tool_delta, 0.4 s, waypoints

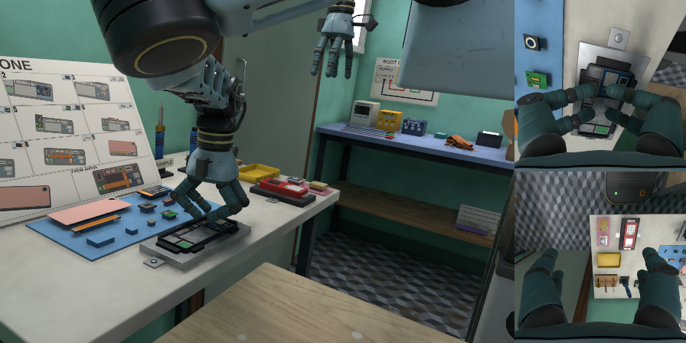R 185 -3 981, 0 100 0, -53 0 -85, 112, tips 19 -66 131, 19 66 131, -19 66 131, -19 -66 131. L -57 273 632, 0 100 0, 94 0 -35, 12, tips 19 14 109, 19 -14 109, -19 -14 109, -19 14 109. Base. Camera 1119, 3 26 96, 99 -11 0

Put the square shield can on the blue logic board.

R500500500 L484459500500500419500t500500500i500500500m500500500r500500500 B500500500
